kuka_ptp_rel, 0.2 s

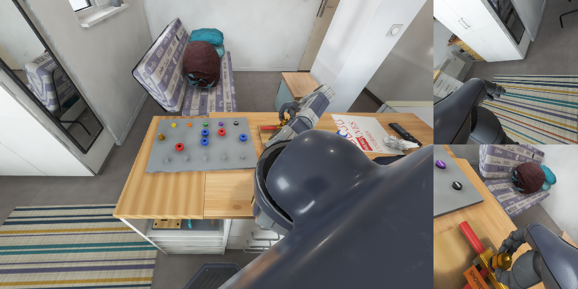R joints 70 65 29 33 7 -78 -66, 310 -780 994, 0 0 -100, 93 -37 0, 23, tips 15 28 124, 24 66 125, 7 65 125, -10 43 56, -22 42 50. L joints 89 54 -77 120 50 -81 18, 422 329 1065, 0 0 -100, -100 0 0, 96, tips 15 12 123, 21 -106 124, 4 -106 125, -13 -107 122, -28 -104 102. Torso joints 690. Base. Head -45 48. Camera 88 -57 1550, 47 -47 -74, -71 -71 0

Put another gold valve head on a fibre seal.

R: PTP_REL {A1 0.07, A2 -0.22, A3 0.03, A4 -0.50, A5 0.09, A6 0.64, A7 -0.26}
R: GRIP(7.8)
